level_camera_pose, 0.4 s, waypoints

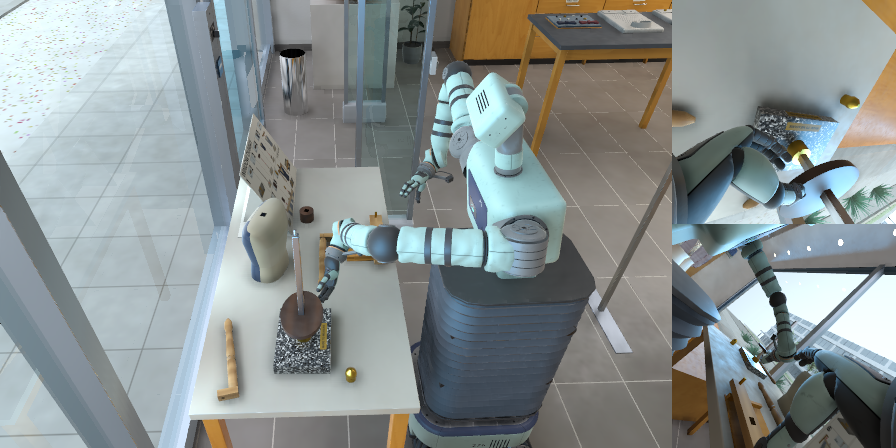R 241 1010 1328, -39 77 -51, -47 -64 -60, 81, tips 13 -31 89, 18 110 90, 3 111 91. L -57 1025 924, -47 -7 -88, 6 -100 5, 29, tips 12 -18 104, 17 -60 105, 3 -60 105. Base. Camera 1142, -1 64 77, 100 1 0
R560752582461577449453436440081t500500500i500500500m500500500 L486756481453493412506400505029t500500500i500500500m500500500 B500500500

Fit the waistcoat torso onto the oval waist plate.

R560752582461577449453436439081m500500499 L487754486464499407517402494077t501526499i500473499m500473500
